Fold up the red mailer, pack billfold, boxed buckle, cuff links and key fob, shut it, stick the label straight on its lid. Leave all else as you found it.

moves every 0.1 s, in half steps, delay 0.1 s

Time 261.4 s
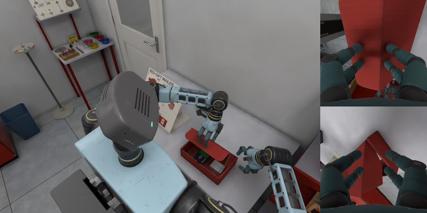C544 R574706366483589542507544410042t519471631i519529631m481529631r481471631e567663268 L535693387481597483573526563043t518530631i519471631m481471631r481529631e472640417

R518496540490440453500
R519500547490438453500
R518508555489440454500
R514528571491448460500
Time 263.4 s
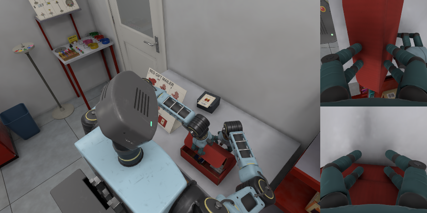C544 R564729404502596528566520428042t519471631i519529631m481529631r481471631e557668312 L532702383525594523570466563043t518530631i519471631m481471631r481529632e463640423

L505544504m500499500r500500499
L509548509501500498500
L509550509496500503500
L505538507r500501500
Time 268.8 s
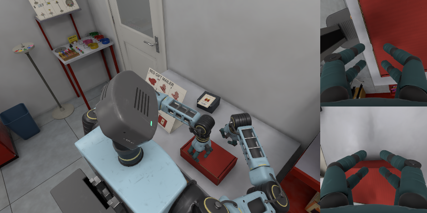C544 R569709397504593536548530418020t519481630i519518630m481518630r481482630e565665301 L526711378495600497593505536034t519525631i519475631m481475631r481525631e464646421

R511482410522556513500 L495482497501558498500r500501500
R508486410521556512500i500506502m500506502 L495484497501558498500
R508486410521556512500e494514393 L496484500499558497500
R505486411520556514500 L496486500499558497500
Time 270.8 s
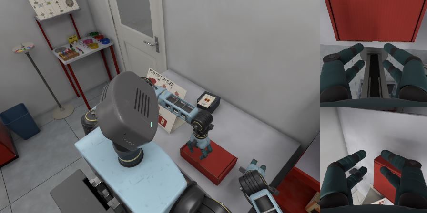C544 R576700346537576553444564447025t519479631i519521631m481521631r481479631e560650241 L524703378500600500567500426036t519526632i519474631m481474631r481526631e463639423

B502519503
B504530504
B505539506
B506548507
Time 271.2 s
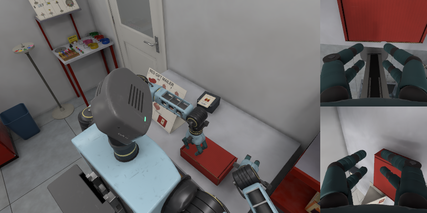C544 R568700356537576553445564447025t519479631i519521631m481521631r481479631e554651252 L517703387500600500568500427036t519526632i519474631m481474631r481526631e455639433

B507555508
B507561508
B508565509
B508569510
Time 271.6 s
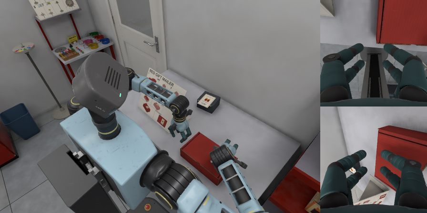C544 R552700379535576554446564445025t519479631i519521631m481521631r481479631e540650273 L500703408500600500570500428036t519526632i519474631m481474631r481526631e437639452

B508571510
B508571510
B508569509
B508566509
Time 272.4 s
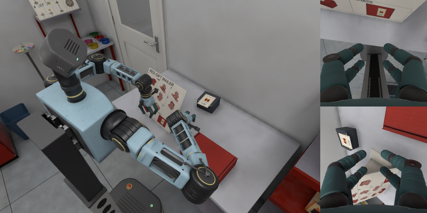C544 R515699425533576556449564442025t519479631i519521631m481521631r481479631e509650319 L461703453500600500573500432036t519526632i519474631m481474631r481526631e397639492

B503530504
B502520503
B501509502
hold
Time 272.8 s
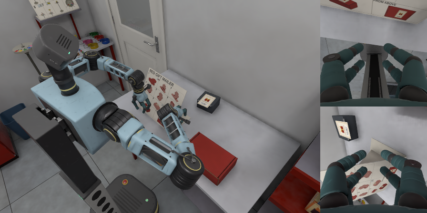C544 R507699433532576556450564442025t519479631i519521631m481521631r481479631e503650327 L453703460500600500574500433036t519526632i519474631m481474631r481526631e389639499

hold
hold
hold
hold
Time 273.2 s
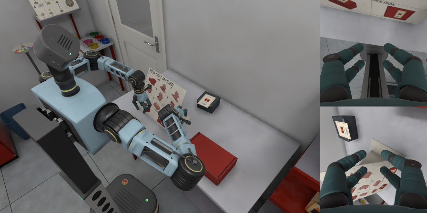C544 R509700432532576556450564442025t519479631i519521631m481521631r481479631e503650327 L455703459500600500574500433036t519526632i519474631m481474631r481526631e389639499

hold
hold
hold
hold
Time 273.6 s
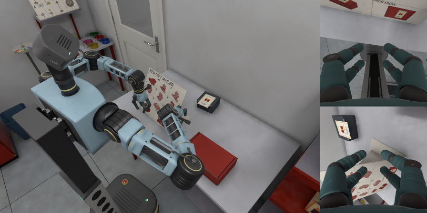C544 R508700433532576556450564442025t519479631i519521631m481521631r481479631e503650327 L454703459500600500574500433036t519526632i519474631m481474631r481526631e389639499

hold
hold
R528500520507500495500
R559502540515500487500
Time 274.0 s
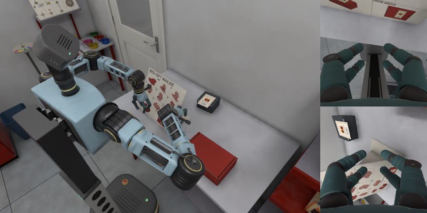C544 R509700433533576557450565442025t519479631i519521631m481521631r481479631e503650327 L454703459500600500574500433036t519526632i519474631m481474631r481526631e389639499

R584504556520500483500
R588506561520500481500
R587508563520500481500
R583510563521500479500
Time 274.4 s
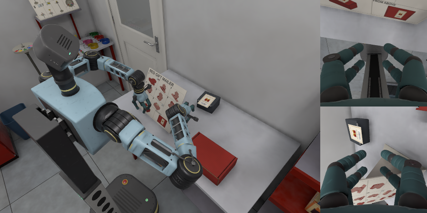C544 R524701443539566564457575450025t519479631i519521631m481521631r481479631e502659332 L454703459500600500574500433036t519526632i519474631m481474631r481526631e389639499

R575516565520500481500
R567520568520500481500
R557524570520500483500e449600568
R553530570517500484500e411628586
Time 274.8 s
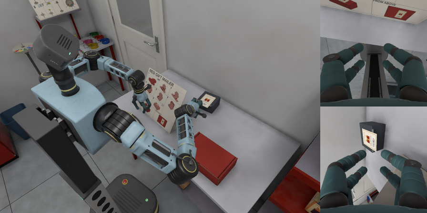C544 R537703455545554571465584459025t519479631i519521631m481521631r481479631e499670340 L454703459500600500574500433036t519526632i519474631m481474631r481526631e389639499

R547536568516500486500e391630600
R542540560513502486500e401600603
R525530544e434558577
R511516523505502494500
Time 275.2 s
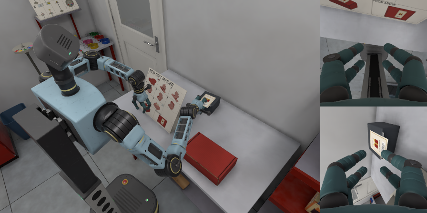C544 R544709466548545575471589465025t519479631i519521631m481521631r481479631e484687356 L454703459500600500574500433036t519526632i519474631m481474631r481526631e389639499

R501504507504502497500
R498500499
hold
hold
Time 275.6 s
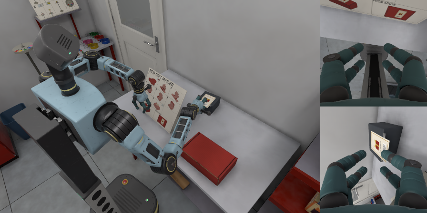C544 R545710467549544576471590467025t519479631i519521631m481521631r481479631e482689357 L454703459500600500574500433036t519526632i519474631m481474631r481526631e389639499

R498526513507500495500e455526534
R498556523512502488500e432534553
R494578530517502484500e428534565
R494580535517502484500e452518561
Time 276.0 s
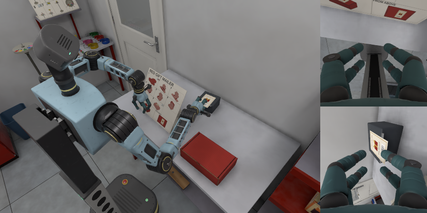C544 R545717470551537578476593472025t519479631i519521631m481521631r481479631e474693363 L454703459500600500574500433036t519526632i519474631m481474631r481526631e389639499

R502566537516502486500e481504557
R511548537512502490500e504492555
R521526535e519486552
R524512532
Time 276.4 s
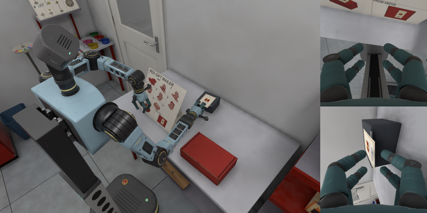C544 R547726476553528580482596479025t519479631i519521631m481521631r481479631e473692372 L454703459500600500574500433036t519526632i519474631m481474631r481526631e389639499

R518502522
hold
R501496503
hold
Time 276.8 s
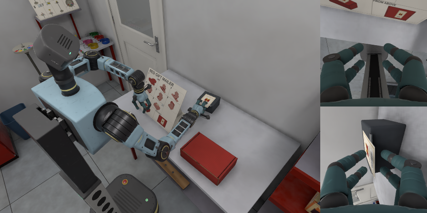C544 R549727479553528580482596479025t519479631i519521631m481521631r481479631e475691376 L454703459500600500574500433036t519526632i519474631m481474631r481526631e389639499

hold
hold
Rt500515499i500490500m500490500r500509500
hold
Ri500490499m500490499r500510499
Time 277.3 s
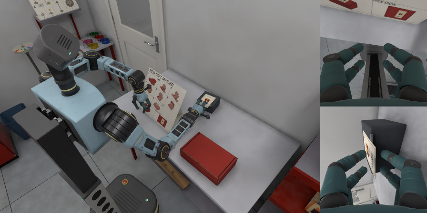C544 R549726479553528580482596479015t519486631i519517631m481517631r481482631e475691376 L454703459500600500574500433036t519526632i519474631m481474631r481526631e389639499

Rt500505499i500490498m500490498r500511498
Rt500504499
Rt500506498
Rt500508497i500495498m500495498r500505498
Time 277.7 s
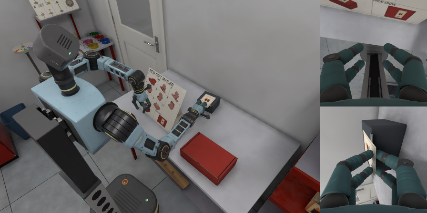C544 R549726479553528580482596479000t519493631i519508630m481508630r481493630e475691376 L454703459500600500574500433036t519526632i519474631m481474631r481526631e389639499

Rt500509497i500493498m500492497r500507498
Rt500509496i500490496m500490495r500509497
Rt500509495i500488495m500487494r500510496
Ri500486494m500485493r500510495
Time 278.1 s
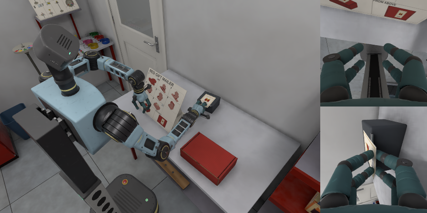C544 R549726479553528580482596479000t519494631i519507630m481507630r481494630e475691376 L454703459500600500574500433036t519526632i519474631m481474631r481526631e389639499

Rt499510494i500485492r500511494
hold
hold
R495488496
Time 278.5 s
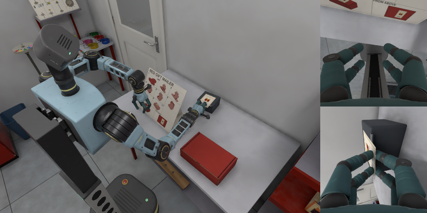C544 R549726479553528580482596479000t518494630i519506630m481506630r481494630e476691376 L454703459500600500574500433036t519526632i519474631m481474631r481526631e389639499

R492474494
R489458490496500503500e460514505
R486444482493500505500e447516512
R490434475489500508500e450514516
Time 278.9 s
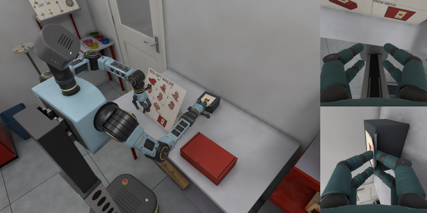C544 R549722479553529580481596478000t518494630i519505630m481506630r481494630e470693376 L455703460500600500574500433036t519526632i519474631m481474631r481526631e389639499

R499428470486500511500
R507426468485502513500
R510428467484502514500e505498503
R505446476e512496499
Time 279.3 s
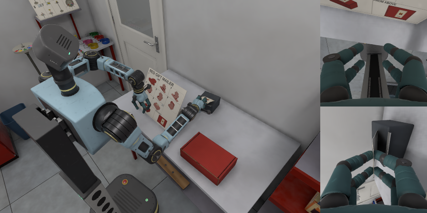C544 R548711474551539577475592470000t518494630i519505630m481506630r481494630e466694377 L454703459500600500574500433036t519526632i519474631m481474631r481526631e389639499

R501468485493500505500
hold
Rt501501500i500499499m500499499r500502499
Rt502501501i500498499m500498498r500503498
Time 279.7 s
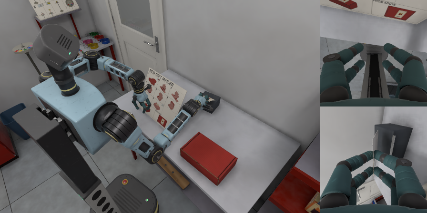C544 R549706471549544575471590467000t518494630i519505630m481506630r481494630e467694376 L454703459500600500574500433036t519526632i519474631m481474631r481526631e389639499

Ri500497498m500497497r500505497
Rt502503500i500495497m500494496r500507496
Rt501505499i500493497m500492496r500509496
R499498502t500506497i500492496m500490496r500510496
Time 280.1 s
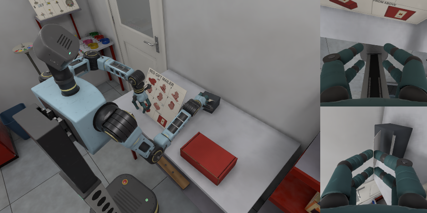C544 R549706471549544575471590467000t520493631i519506629m481507629r481494629e468694376 L454703459500600500574500433036t519526632i519474631m481474631r481526631e389639499

hold
hold
hold
Rt498501498i500497499m500497499r500502499
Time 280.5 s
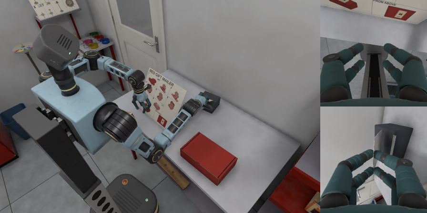C544 R549706472549544575471590467000t520494631i519506629m481506629r481494630e468693377 L454703459500600500574500433036t519526632i519474631m481474631r481526631e389639499

Rt497501498i500495499m500495499r500503499
Rt496503497i500494499m500493499r500504498
R494492479t497505497i500493498m500491498r500506497 L486494511500494500500
R489482446499500502500t499506497i500492497m500490496r500508496 L467484531500482500500
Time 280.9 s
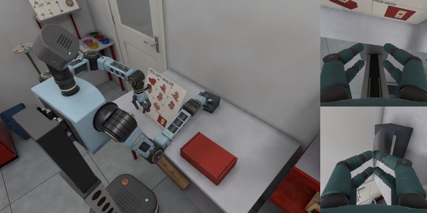C544 R549706472549544575471590467000t516493630i519506630m481506630r481493630e468694376 L454703459500600500574500433036t519526632i519474631m481474631r481526631e389639499

R483474412496500503500t502508498i500491496m500490495r500510495 L447474550500472500500
R478472394496502505500 L435468560500466500500
R479474388 L432466562500464500500
R479480388496504503500t503501500i500498498m500500498r500505498 L434466563500464500500
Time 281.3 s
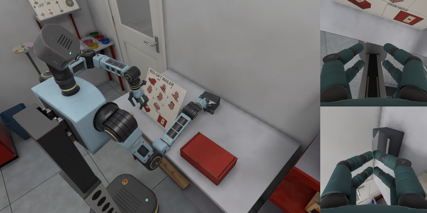C544 R547702458549546574470589465000t517494630i519506630m481505630r481493630e464696365 L446698467500600500583500445036t519526632i519474631m481474631r481526631e377636504

R482484387496504503500t504501499i500497497m500501498r500507497 L435466564500464500500
R480490386496504503500t505502499i500497497m500501498r500509496 L435466564501464503500
R481490384498504504500i500495496m500498497r500510495 L434466563501464503500
R481492384498506504500t500504498i500493495m500493496r500510495 L434468563501464503500
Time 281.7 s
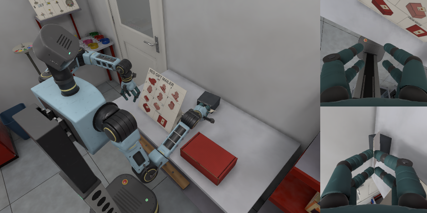C544 R544700439550548572468588464000t522494630i519507629m481509630r481496629e459696350 L436693478501600500593499463036t519526632i519474631m481474631r481526631e362633507

R481490384498506504500t496504498i500491496m500489496r500508496e455486427 L434468563500462500500
R481492384496508503500 L433466565500464500500
R481492384t497501500i500498501m500494500r500499501 L433466565499464502500
R481492384497506501500t497502500i500497502m500492500r500498501 L434466563499464502500
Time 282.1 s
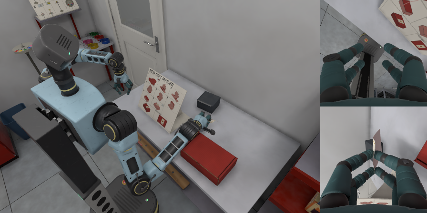C544 R541699419552550570465587465000t519493630i519506629m481508629r481496629e451693338 L425687489501600500599499484036t519526632i519474631m481474631r481526631e348631507

R484492383497506501500t497503499i500495501 L435468564501464503500
R484494383498508504500t498505498i500493499m500490498r500501499 L435468564502464501500
R484494383498508504500t500506497i500492496m500490495r500505497 L446472552502470501500
R482494382498508504500t503508496m500493495r500509495 L465482532
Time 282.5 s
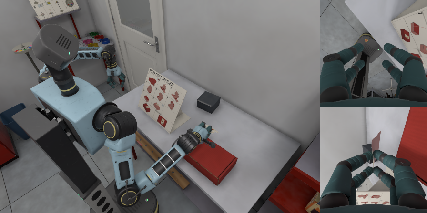C544 R538698400554551567462586465000t516493631i519506631m481504631r481491631e442687327 L414682500501600500600499505036t519526632i519474631m481474631r481526631e336629504

R485494404497506501500
R490496437
hold
hold
